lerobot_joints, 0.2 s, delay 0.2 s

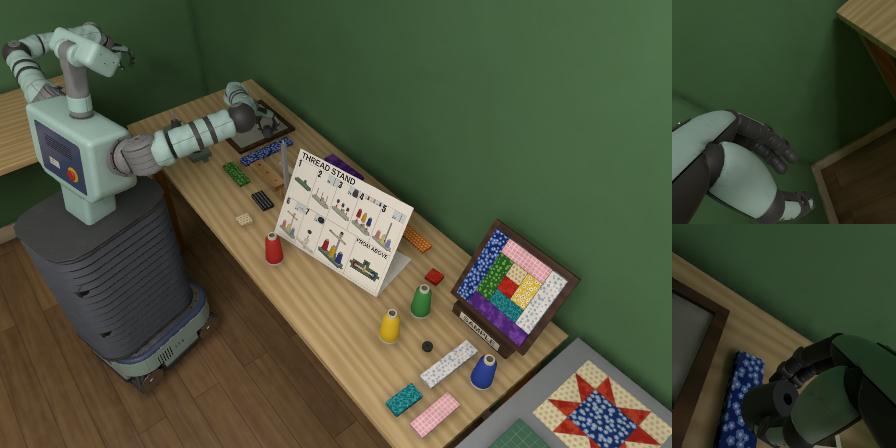R joints 102 54 -95 91 -147 94 -101, 628 -210 93, 1 0 -100, 77 -64 1, 28, tips 13 18 104, 21 59 105, 5 59 105. L joints 52 100 -46 91 109 -54 25, 548 503 151, 0 0 -100, -100 1 0, 27, tips 13 -20 105, 20 -59 106, 5 -59 105. Torso joints 175. Base. Camera -525 -1392 1287, 55 41 -72, 60 -80 1
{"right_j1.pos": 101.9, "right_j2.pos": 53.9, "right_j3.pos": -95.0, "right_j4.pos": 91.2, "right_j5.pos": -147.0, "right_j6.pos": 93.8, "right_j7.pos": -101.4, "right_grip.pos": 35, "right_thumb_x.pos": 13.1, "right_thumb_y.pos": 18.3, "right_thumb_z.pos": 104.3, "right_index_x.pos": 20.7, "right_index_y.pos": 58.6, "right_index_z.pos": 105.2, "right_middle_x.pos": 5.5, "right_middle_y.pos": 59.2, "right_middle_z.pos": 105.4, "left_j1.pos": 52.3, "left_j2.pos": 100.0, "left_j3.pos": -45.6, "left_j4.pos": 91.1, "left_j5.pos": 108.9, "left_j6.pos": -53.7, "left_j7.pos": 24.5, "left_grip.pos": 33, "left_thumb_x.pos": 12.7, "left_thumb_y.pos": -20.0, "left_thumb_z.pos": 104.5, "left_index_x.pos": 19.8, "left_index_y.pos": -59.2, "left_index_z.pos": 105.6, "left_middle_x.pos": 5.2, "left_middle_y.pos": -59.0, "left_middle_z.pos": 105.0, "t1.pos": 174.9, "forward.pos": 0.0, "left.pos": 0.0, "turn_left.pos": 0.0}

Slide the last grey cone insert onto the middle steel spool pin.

{"right_j1.pos": 107.7, "right_j2.pos": 45.8, "right_j3.pos": -94.1, "right_j4.pos": 98.1, "right_j5.pos": -148.2, "right_j6.pos": 107.7, "right_j7.pos": -96.2, "right_grip.pos": 17, "right_thumb_x.pos": 14.6, "right_thumb_y.pos": 34.4, "right_thumb_z.pos": 99.9, "right_index_x.pos": 19.2, "right_index_y.pos": 49.9, "right_index_z.pos": 103.2, "right_middle_x.pos": 5.3, "right_middle_y.pos": 50.7, "right_middle_z.pos": 102.9, "left_j1.pos": 52.2, "left_j2.pos": 99.8, "left_j3.pos": -45.7, "left_j4.pos": 91.0, "left_j5.pos": 108.7, "left_j6.pos": -53.6, "left_j7.pos": 24.5, "left_grip.pos": 33, "left_thumb_x.pos": 12.6, "left_thumb_y.pos": -20.0, "left_thumb_z.pos": 104.5, "left_index_x.pos": 19.8, "left_index_y.pos": -59.1, "left_index_z.pos": 105.6, "left_middle_x.pos": 5.2, "left_middle_y.pos": -59.0, "left_middle_z.pos": 104.9, "t1.pos": 176.0, "forward.pos": 0.0, "left.pos": 0.1, "turn_left.pos": 0.0}
